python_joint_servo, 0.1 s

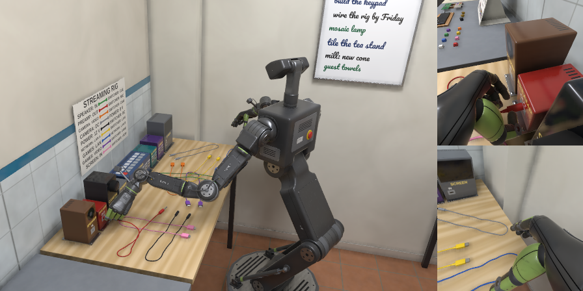R joints 31 59 -31 127 46 -71 78, 468 -216 979, 13 46 -88, 95 -31 -2, 96, tips 15 -12 123, 21 106 124, 4 106 125, -13 107 122, -28 104 102. L joints 13 43 19 70 -7 -73 109, 412 738 854, 47 29 -84, 52 -85 0, 12, tips 17 -28 106, 17 -66 108, 7 -43 74, -10 -40 64, -22 -40 58. Torso joints 440. Base. Camera -804 1473 1826, 59 -69 -42, -75 -66 4
right.servo_j([0.538, 1.037, -0.537, 2.214, 0.800, -1.241, 1.357])
right.gripper.move(0.096)
right.move_thumb(0.015, -0.012, 0.123)
right.move_index(0.021, 0.106, 0.124)
right.move_middle(0.004, 0.106, 0.125)
right.move_ring(-0.013, 0.107, 0.122)
right.move_little(-0.028, 0.104, 0.102)
left.servo_j([0.227, 0.754, 0.325, 1.217, -0.114, -1.280, 1.896])
left.gripper.move(0.012)
left.move_thumb(0.017, -0.028, 0.106)
left.move_index(0.017, -0.066, 0.108)
left.move_middle(0.007, -0.043, 0.074)
left.move_ring(-0.010, -0.040, 0.064)
left.move_little(-0.022, -0.040, 0.058)
torso.move(0.440)
base.move(0.000, 0.000, 0.000)

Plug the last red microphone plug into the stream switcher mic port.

left.servo_j([0.086, 0.775, 0.409, 1.370, -0.001, -1.264, 1.786])
left.move_index(0.017, -0.067, 0.107)
left.move_ring(-0.010, -0.040, 0.066)
left.move_little(-0.021, -0.039, 0.058)
